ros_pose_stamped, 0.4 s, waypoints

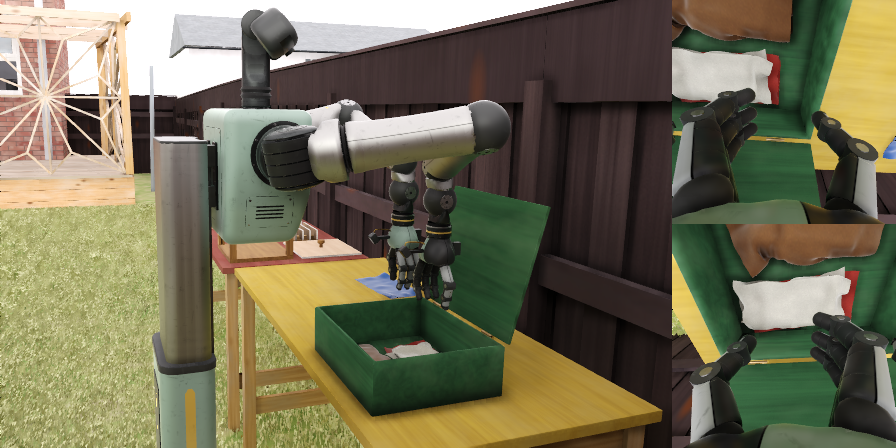R 465 -89 199, 0 0 -100, 0 100 0, 64, tips 0 -42 145, 23 40 146, 0 40 146, -23 40 147. L 460 94 198, 0 1 -100, -1 100 1, 64, tips 0 42 145, 23 -40 146, 0 -40 147, -23 -40 147. Base. Camera -257 -1355 634, 34 92 -18, 94 -34 1
right_pose: {position: {x: 0.4648, y: -0.0894, z: 0.1993}, orientation: {x: -0.001, y: 1.000, z: -0.001, w: 0.001}}
right_gripper: {position: 0.0643}
right_thumb: {thumb_x: 0.0000, thumb_y: -0.0420, thumb_z: 0.1449}
right_index: {index_x: 0.0230, index_y: 0.0403, index_z: 0.1463}
right_middle: {middle_x: 0.0000, middle_y: 0.0400, middle_z: 0.1463}
right_ring: {ring_x: -0.0230, ring_y: 0.0397, ring_z: 0.1468}
left_pose: {position: {x: 0.4602, y: 0.0945, z: 0.1976}, orientation: {x: 0.004, y: -1.000, z: -0.005, w: 0.002}}
left_gripper: {position: 0.0641}
left_thumb: {thumb_x: 0.0000, thumb_y: 0.0422, thumb_z: 0.1449}
left_index: {index_x: 0.0230, index_y: -0.0402, index_z: 0.1464}
left_middle: {middle_x: 0.0000, middle_y: -0.0397, middle_z: 0.1468}
left_ring: {ring_x: -0.0230, ring_y: -0.0400, ring_z: 0.1467}
base: {forward: 0.0000, left: 0.0000, turn_left: 0.000}

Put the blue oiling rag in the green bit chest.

right_pose: {position: {x: 0.4647, y: -0.0917, z: 0.1991}, orientation: {x: -0.001, y: 1.000, z: 0.000, w: 0.001}}
right_gripper: {position: 0.0637}
right_thumb: {thumb_x: 0.0000, thumb_y: -0.0417, thumb_z: 0.1442}
right_index: {index_x: 0.0230, index_y: 0.0400, index_z: 0.1462}
right_middle: {middle_x: 0.0000, middle_y: 0.0390, middle_z: 0.1463}
right_ring: {ring_x: -0.0230, ring_y: 0.0389, ring_z: 0.1467}
left_pose: {position: {x: 0.4602, y: 0.0922, z: 0.1978}, orientation: {x: 0.004, y: -1.000, z: -0.006, w: 0.002}}
left_gripper: {position: 0.0634}
left_thumb: {thumb_x: 0.0000, thumb_y: 0.0418, thumb_z: 0.1441}
left_index: {index_x: 0.0230, index_y: -0.0399, index_z: 0.1464}
left_middle: {middle_x: 0.0000, middle_y: -0.0388, middle_z: 0.1468}
left_ring: {ring_x: -0.0230, ring_y: -0.0396, ring_z: 0.1467}
base: {forward: 0.0016, left: 0.0104, turn_left: 0.001}
